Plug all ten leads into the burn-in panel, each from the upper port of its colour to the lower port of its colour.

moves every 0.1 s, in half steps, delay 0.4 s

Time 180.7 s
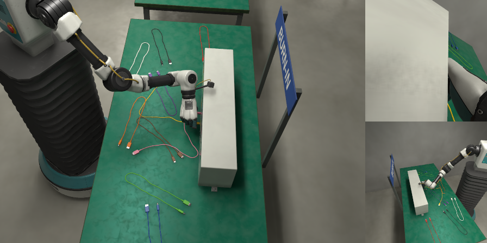C555 R521822472519598489493490401000t518535606i519555608m506546563r490544556l478542550e438756481

R502496504488500501500
R502496504490500501500
hold
R502496504496498500500
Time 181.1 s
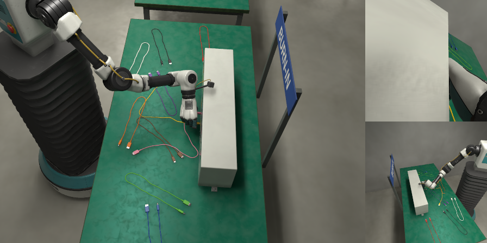C555 R521822472519597488493489401000t518535606i519555608m506546563r490544556l478542550e438757481

hold
hold
R502496504504500500500
R502496504506500500500
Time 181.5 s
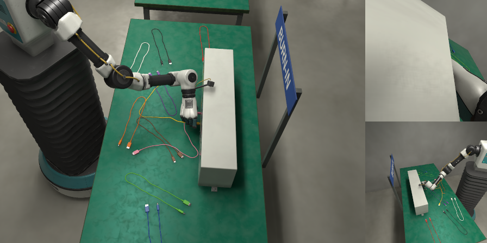C555 R521822472518597481493483402000t518535606i519555608m506546563r490544556l478542550e438758485

R504496504506502498500
R504496504506502498500
R504496504
hold
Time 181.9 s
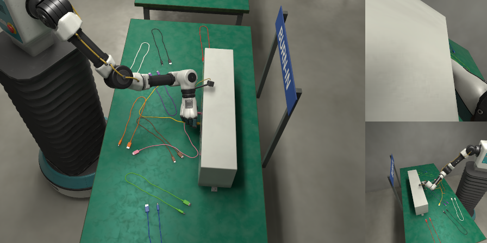C555 R521822472519597482493483402000t518535606i519555608m506546563r490544556l478542550e438758485

hold
R504494504504500504500
R506494502505498508500
R506496502508494504500
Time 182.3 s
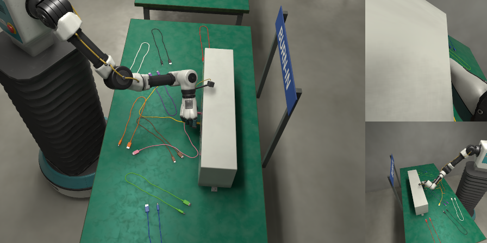C555 R521822472519597485492486401000t518535606i519555608m506546563r490544556l478542550e438757484

R506498502506492496500
R506498502505496488500
R506498504505502486500
R506498506506508492500
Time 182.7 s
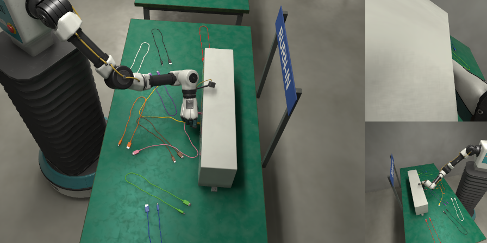C555 R521822472516598487493489401000t517535606i519555608m506546563r490544556l478542550e439757484

R505496508506510500500
R506494506504504504500
R506492504502496506500
hold
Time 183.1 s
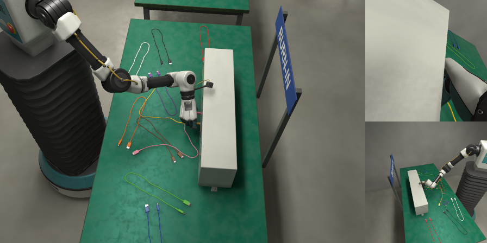C555 R521822472523597491493493401000t517535606i519555608m506546563r490544556l478542550e437756479

Rt505522485
hold
hold
R506494502506496504500
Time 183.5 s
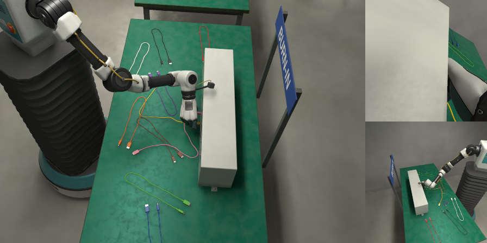C555 R521822472520598493490495401000t517535606i519555608m506546563r490544556l478542550e438756479

R506494502510496507500
R506494502512500501500
R506496504510506495500
R506498504508504493500
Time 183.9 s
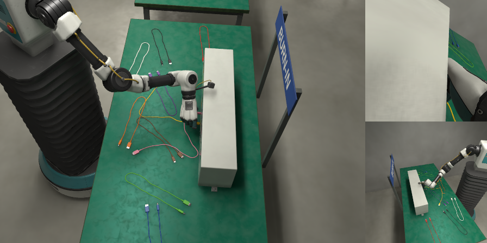C555 R521822472519598493492495400000t518535606i519555608m506546563r490544556l478542550e438756479

R506498502506498494500
R506496502504496496500
hold
hold
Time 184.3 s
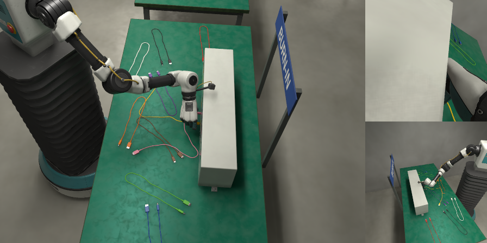C555 R521822472519598500491502400000t518535606i519555608m506546563r490544556l478542550e439754476

R506494502506498502500
R506494502510496505500
R506492502512496507500
R506492502512500507500
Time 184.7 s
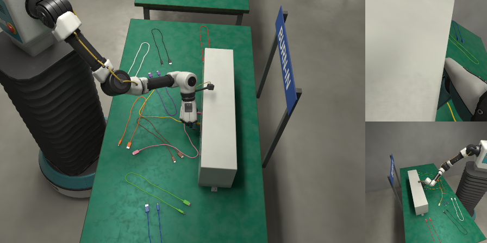C555 R521822472522598503492505400000t518535606i519555608m506546563r490544556l478542550e438753473

R504494504510502501500
R504496504506502496500
R504498504504500496500
R504496504502500498500i507475478
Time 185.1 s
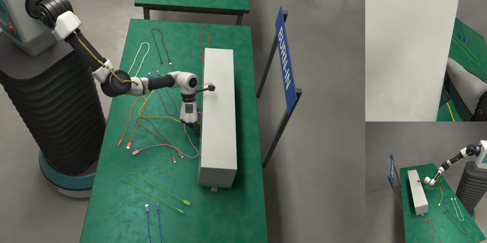C555 R521822472518598509493511401000t518535606i519555608m506546563r490544556l478542550e439751470

hold
hold
hold
R504498504495500492500
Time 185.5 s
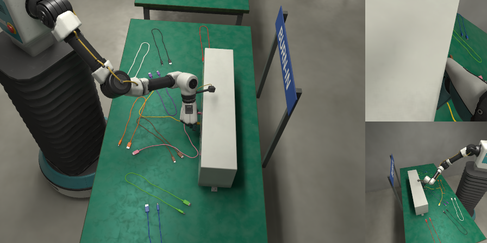C555 R521822473520597513492515401000t518535606i519555607m506546563r490544556l478542550e439749468

R504500504487498485500
R504502504483498483500
R504500502483498483500
R504500502485498481500
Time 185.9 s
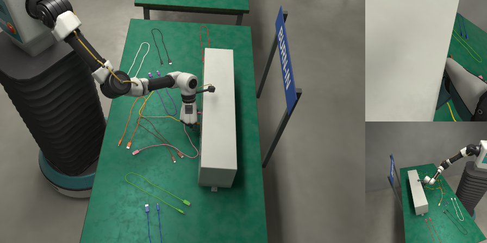C555 R521822473520597513492515401000t518535606i519555607m506546563r490544556l478542550e439749468

R504500502485496481500
R504500504489498487500
hold
hold
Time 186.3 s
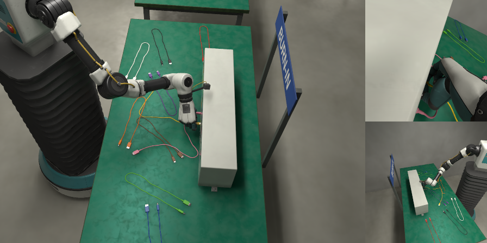C555 R521823472530595504493506400000t518535606i519554607m506546563r490544556l478542550e435753469

hold
R504492502499500510500
R504490502501502520500
R504488504501502524500
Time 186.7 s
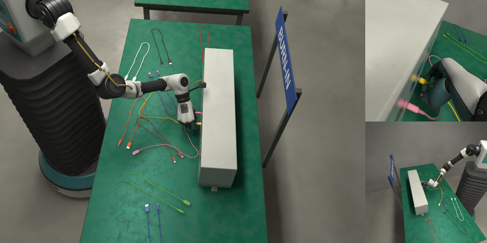C555 R522824472538592497495499400000t519535606i519554607m506546563r490544556l478542550e432756471

R504488504501502524500
R504488504501502524500
R504488504501504524500
R504490504499502516500
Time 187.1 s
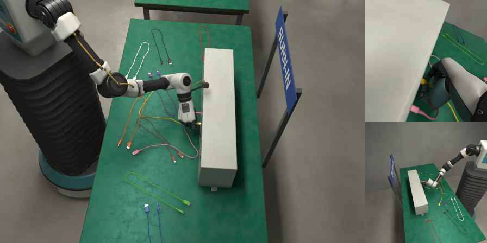C555 R521823472531595497494499400000t518535606i519554607m506546563r490544556l478542550e434756472

hold
Rt504522485i506475480
hold
hold
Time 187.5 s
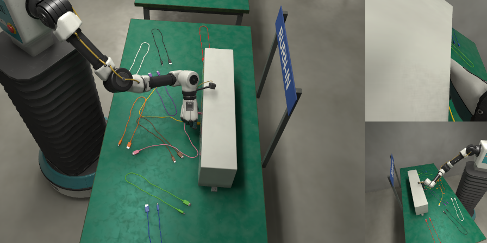C555 R521822472515599497492498400000t518535606i519554607m506546563r490544556l478542550e439754478

R504494502500500506500i507475479
R506494502501500510500
R506494504500504506500
R506496504500506498500
R506498504499504490500
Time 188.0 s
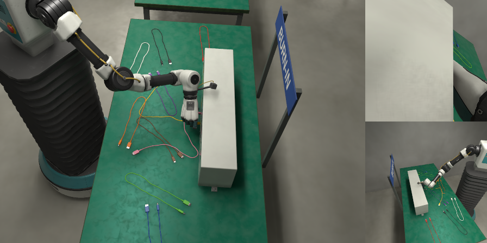C555 R521822472514599496492497400001t519535606i519554607m506546563r490544556l478542550e440754479

R506500502499498486500
R506498500499492490500
R506496500500490498500
R508492502502494506500
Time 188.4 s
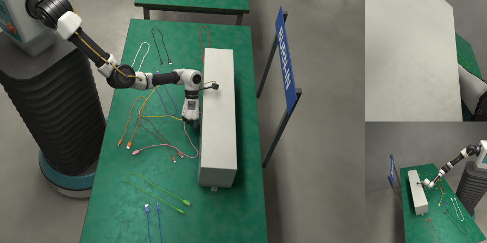C555 R521822472510599496490497401000t519535606i519555607m506546563r490544556l478542550e442754482

R508492502501500510500
R508492504500504506500
R506496506500504498500
R506496504
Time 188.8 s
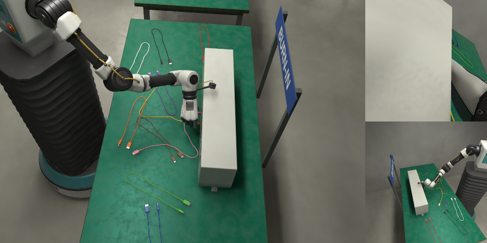C555 R521822472516599496493497400000t519535606i519555607m506546563r490544556l478542550e439755479

hold
hold
R508494502500500508500
R508492502501500514500
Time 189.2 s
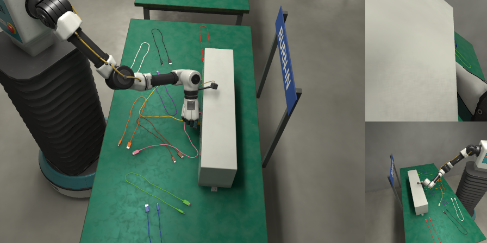C555 R521822472513599496491497400000t519535606i519555607m506546563r490544556l478542550e441754481

R508492504502504508500
R508494504500508496500
R508500504499504484500
R508500502497496480500
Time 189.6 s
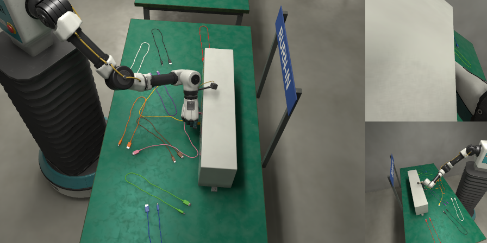C555 R521822472513599496491497400000t519535606i519555607m506546563r490544556l478542550e441754481

R508500500499488486500
R508496498500486498500
R510492501501492510500
R510490503501500516500
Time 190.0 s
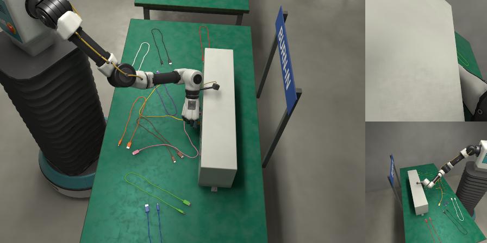C555 R521822472512599496487497401000t518535606i519555607m506546563r490544556l478542550e442754483

R510492505500504508500
R508494504500504498500
R508496504
hold
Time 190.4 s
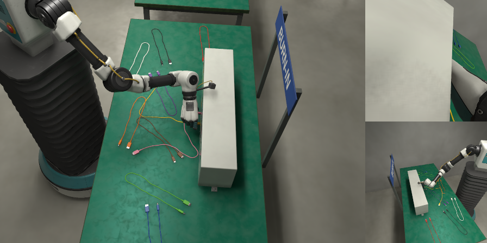C555 R521822472515599497494497400000t518535606i519555607m506546563r490544556l478542550e439754479

R508496502500500498500
hold
hold
hold
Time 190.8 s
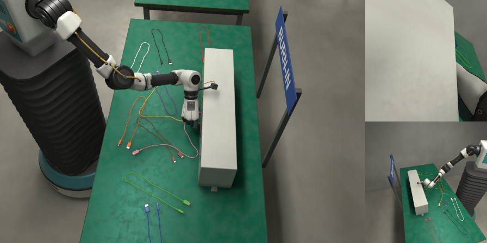C555 R521822472513599496491497400000t518535606i519555607m506546563r490544556l478542550e441754481

R508496502499500490500
R506500502499498480500
R504502502500498474500
R502502502500498474500
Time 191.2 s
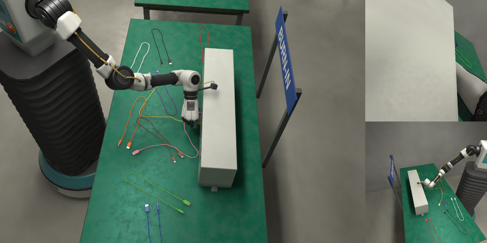C555 R521822472514599496491498400000t518535606i519555607m506546563r490544556l478542550e441754481

R502502502498498474500
R502502502499498476500
R502500502499498484500
hold
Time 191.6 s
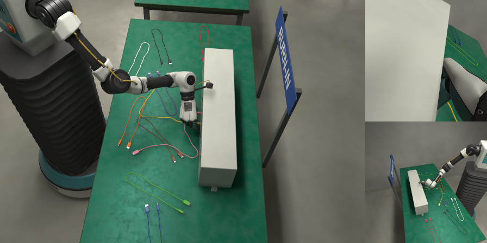C555 R522823472527596496491498400000t518535606i519554607m506546563r490544556l478542550e437755476

hold
hold
R504494502501502514500
R504490502502502528500
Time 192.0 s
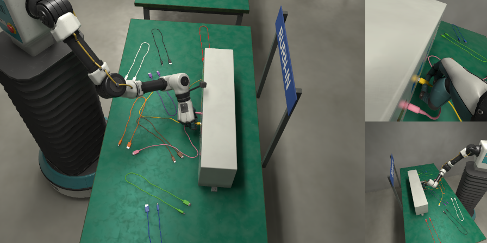C555 R522823472540592495493498400001t519534606i519554607m506546563r490544556l478542550e433757472

R506486502504502534500
R506486504504502534500
R504488504503502522500
hold
